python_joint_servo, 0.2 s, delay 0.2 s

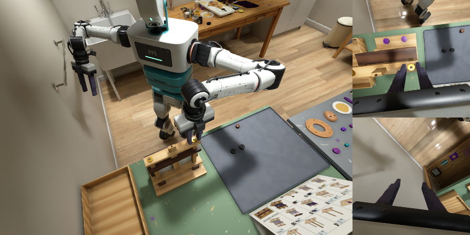R joints 94 86 -76 137 87 -89 51, 375 -330 265, 35 0 -94, 0 100 0, 66. L joints 119 65 -100 103 106 -103 93, 423 345 316, 0 0 -100, -81 59 0, 30. Torso joints 392. Base. Camera 715 474 906, -49 -33 -81, -47 88 -8
right.servo_j([1.633, 1.503, -1.332, 2.389, 1.520, -1.551, 0.884])
right.gripper.move(0.066)
left.servo_j([2.069, 1.129, -1.751, 1.795, 1.842, -1.789, 1.615])
left.gripper.move(0.030)
torso.move(0.392)
base.move(0.000, 0.000, 0.000)

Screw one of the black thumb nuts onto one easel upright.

left.servo_j([2.092, 1.130, -1.728, 1.781, 1.859, -1.818, 1.619])
